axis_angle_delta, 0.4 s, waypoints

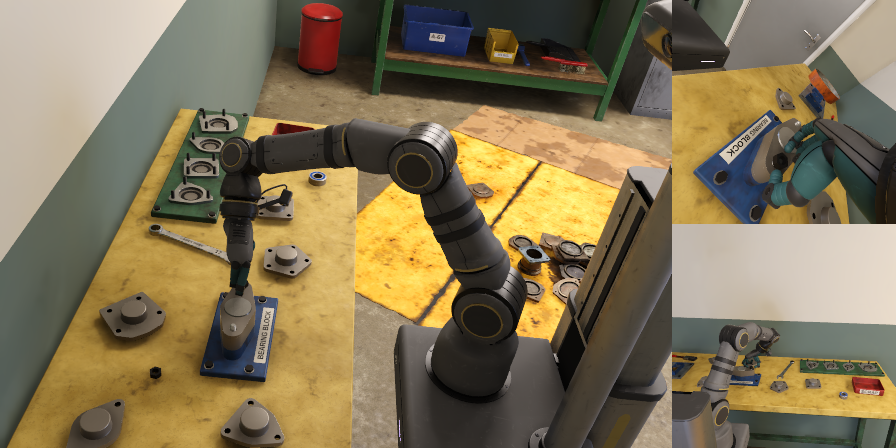R 463 -53 71, 0 3 -100, -4 100 3, 17, tips 14 19 90, 14 60 91, 5 37 58. Base. Camera 355 809 836, -4 -81 -58, -99 -3 11

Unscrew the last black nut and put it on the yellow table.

position: -0.1 -0.3 0.0; rotation: 0.00 0.00 -1.00 58.3; gripper: 1.5; thumb: 0.0 0.1 0.0; index: 0.0 -0.1 0.0; middle: 0.0 0.0 0.4
base: 0.0 0.0 0.0
